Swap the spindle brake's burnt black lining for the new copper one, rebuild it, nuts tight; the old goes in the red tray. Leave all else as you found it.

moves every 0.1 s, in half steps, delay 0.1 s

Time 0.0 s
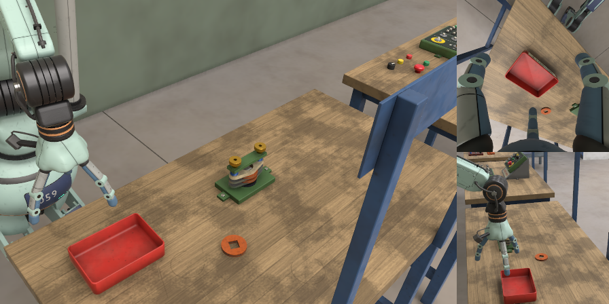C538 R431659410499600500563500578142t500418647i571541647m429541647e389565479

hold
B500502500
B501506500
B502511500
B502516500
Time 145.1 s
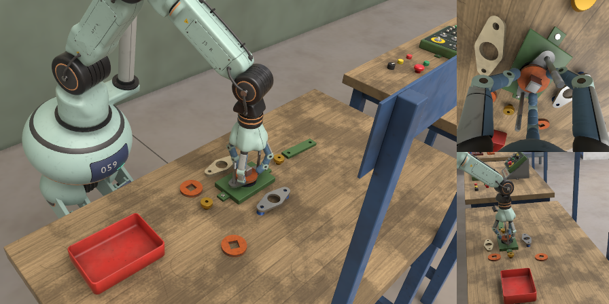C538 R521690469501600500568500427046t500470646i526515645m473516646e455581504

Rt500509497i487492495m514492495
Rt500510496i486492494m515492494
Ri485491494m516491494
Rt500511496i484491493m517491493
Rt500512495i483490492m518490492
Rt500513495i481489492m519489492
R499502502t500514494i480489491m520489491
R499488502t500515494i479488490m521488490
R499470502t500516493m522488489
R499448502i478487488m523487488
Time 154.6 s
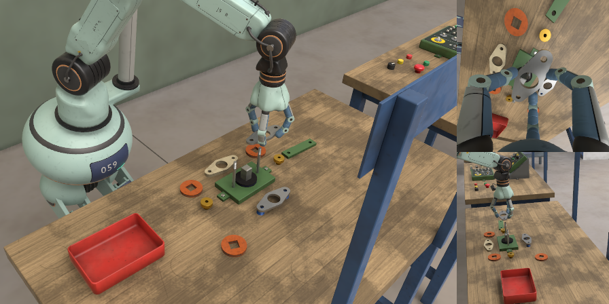C538 R534668480500600500567500426051t500463647i527516646m473516646e456579510

R574500570
R572506569501502498500
R569516567501504498500
R558530555500504500500
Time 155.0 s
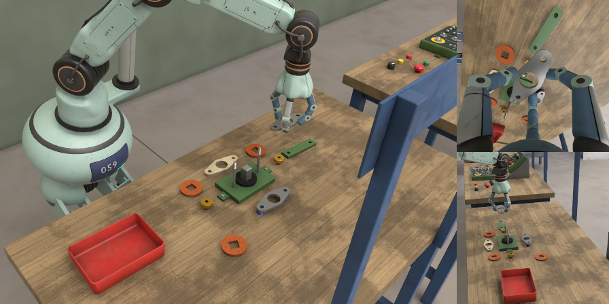C538 R550669496500600500565500424051t500463647i527516646m473516646e467587514

R546544544500504500500
R532558530
R520568517501502498500
R509572508501502498500
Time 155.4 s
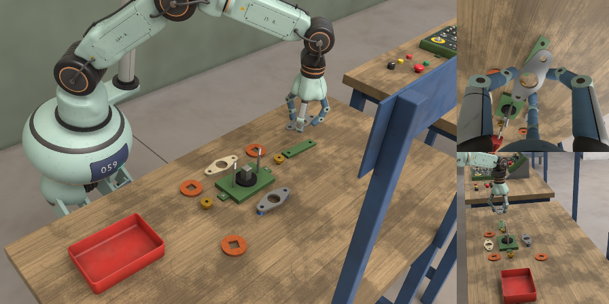C538 R561678506500600499563500422051t500463647i527516646m473516646e477596518

R503570503501502498500
R500558500500502500500
R500544500
R499530502
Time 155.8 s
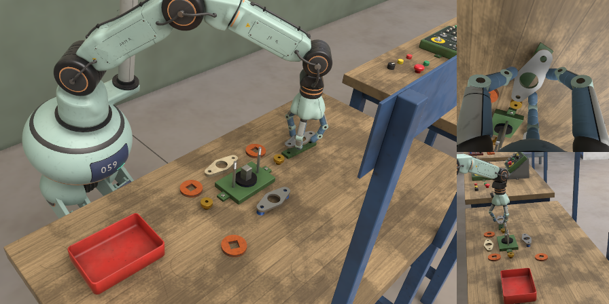C538 R562693507500600500562500421051t500463647i527516646m473516646e481601517

R498520499t500510497i496494498m504494498
R498510499t500503499i499498499m501498499
R500502500t500499500i501501500m499501500
Rt500497500i503501500m497501500
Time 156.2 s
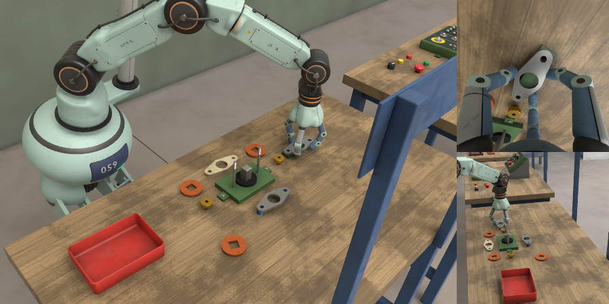C538 R562698507500600500562500421052t500463647i528516646m473516646e482602517

Rt500495500i505502500m495502500
Rt500495500i507503501m493504501
Rt500499500m494503501
hold
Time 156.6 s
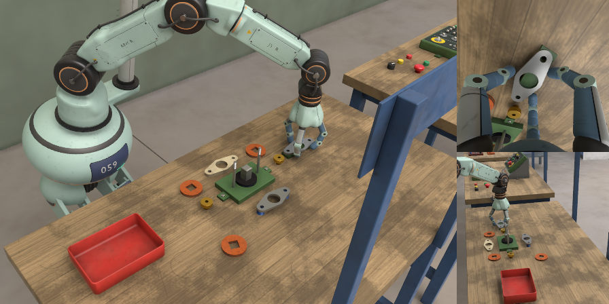C538 R562698507500600500562500421061t500458647i532518646m468518646e482603517

hold
Ri501501500
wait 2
R500484500
R500462500
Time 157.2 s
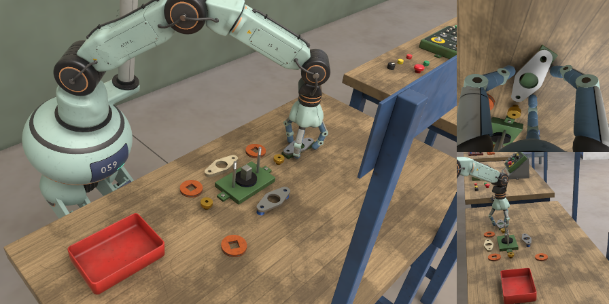C538 R562698507500600500562500421067t500458647i535520647m465520647e482603517

R500436500
R497418497
R486408488500498500500
R474408478t500506500i496498500m504498500
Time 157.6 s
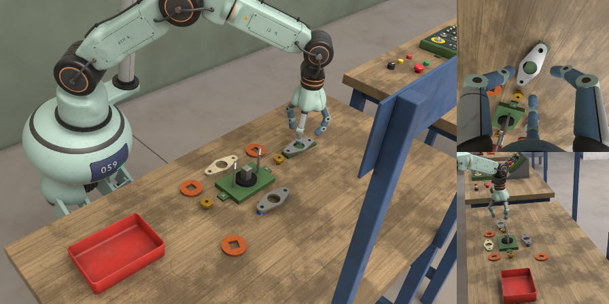C538 R562683507500600500562500422067t500458647i536520647m464520647e479598518

R454428458500498500500t500506499i493496499m507496499
R437452444500496500500t500505500i496498500m504498500
R426474432502496501500t500507498i492495498m509495498
R422490428502496501500t500501500i500500501m500501500
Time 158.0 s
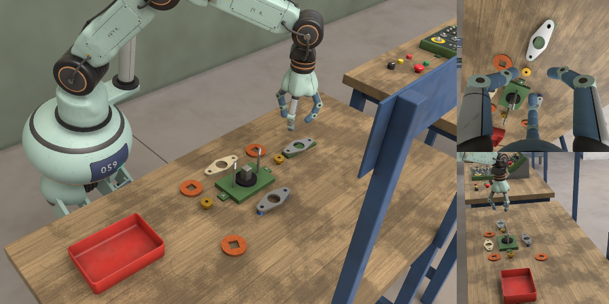C538 R551669497501600500564499423055t500464647i531518646m469517646e469588515

R420498427499496502500t500499500m499501500
R422500428499496502500i503502501
R422502428499496502500
R425506431499496502500
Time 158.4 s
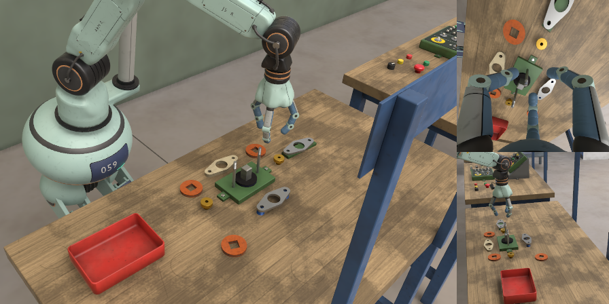C538 R533668481501600500566500425055t500465646i530518647m470518646e456580510

R438514443499496502500
R454526458500496500500
R477542478
R492554491499500502500
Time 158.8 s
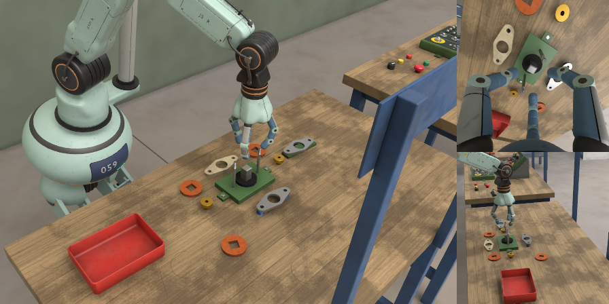C538 R521673470501600501568500427056t500464646i531518647m469518646e449576508

R500566500
R502574501
R500564500
R500548500
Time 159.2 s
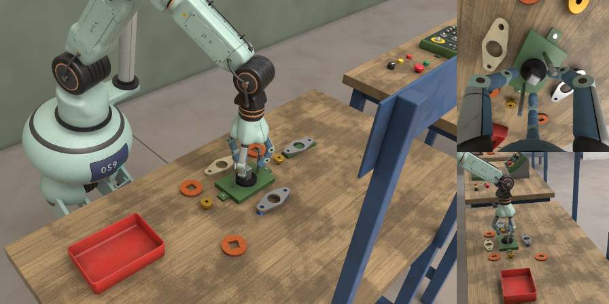C538 R521687469500600500569500427056t500464646i531518647m469518646e454580505

R500536500
R500524500
hold
R500502500
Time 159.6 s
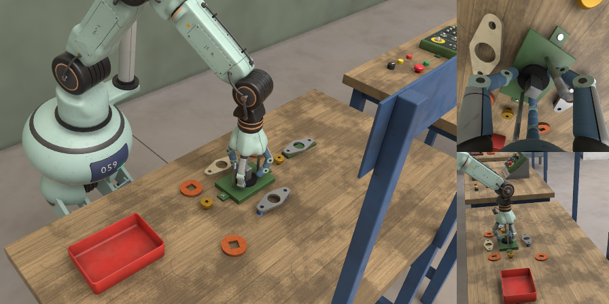C538 R520694469500600500569500427056t500464646i531518647m469518646e457582503

Rt500505500m504498500
hold
Rm499500500
Rt500503499i494497499m504497499
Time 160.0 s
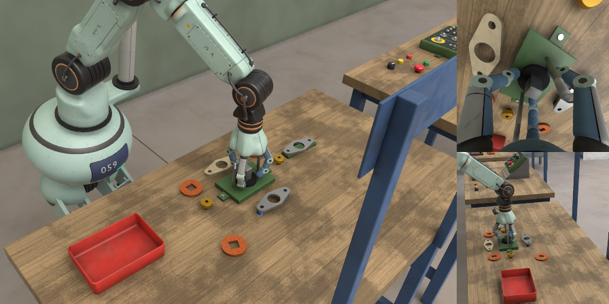C538 R520694469500600500569500427054t500467647i531518647m470518647e457582503

Rt500505498i492495498m507495498
Ri492495498m508495498
Rt500505499
Rt500504499i494497498m506497498
Rt500504499i494496498m506496498
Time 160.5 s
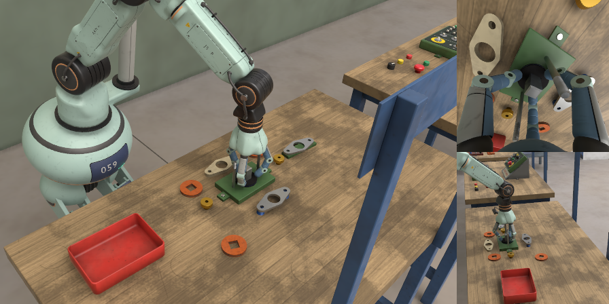C538 R521693469500600500569500427043t500472645i527515646m474515645e456582503

Rt500504499i493496498m507496498
Rt500504500i491495498m509495498
R499502502t500505499i490495497m510495497
R499494502t500506498i489494496m511494496
R499480502i488493496m512493496
R500458500t500508497i487493495m513493495
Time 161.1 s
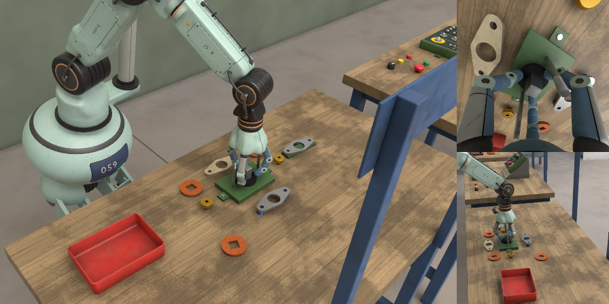C538 R520692469500600500568500427042t500473645i526515646m474515646e456582503

R500444500t500509497i486492495m514492495
R499438502i485492494m515492494
R499434502t500511496i484491493m516491493
R500436500i483490492m517491492
